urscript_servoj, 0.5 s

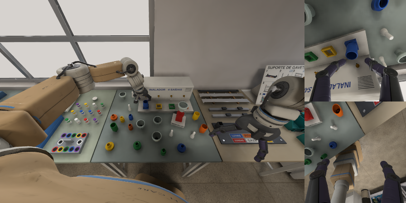R joints 136 18 -137 116 -44 32 -73, 337 -198 236, -10 3 -99, -27 -96 0, 126, tips 0 -74 146, 0 74 147. L joints 80 28 -84 71 -72 -25 43, 553 271 113, 37 4 -93, -11 99 0, 47, tips 0 32 146, 0 -32 147. Torso joints 564. Base. Head 21 45. Camera 95 29 615, 65 25 -72, 36 -93 0
servoj([2.3745, 0.3058, -2.3855, 2.0197, -0.7651, 0.5650, -1.2706]) # right
rq_move(0) # right
set_thumb([0.000, -0.074, 0.146]) # right
set_index([0.000, 0.074, 0.147]) # right
servoj([1.3967, 0.4939, -1.4578, 1.2353, -1.2599, -0.4423, 0.7550]) # left
rq_move(160) # left
set_thumb([0.000, 0.032, 0.146]) # left
set_index([0.000, -0.032, 0.147]) # left
set_torso([0.564])
set_base([0.000, 0.000, 0.0000])
set_head([0.3651, 0.7937])

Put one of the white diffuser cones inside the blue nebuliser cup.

servoj([2.3739, 0.3056, -2.3861, 2.0183, -0.7652, 0.5654, -1.2717]) # right
servoj([1.3271, 0.8279, -1.4291, 1.4772, -1.1712, -0.3844, 0.5514]) # left
rq_move(189) # left
set_thumb([0.000, 0.024, 0.146]) # left
set_index([0.000, -0.023, 0.147]) # left
set_base([0.000, 0.000, -0.0004])
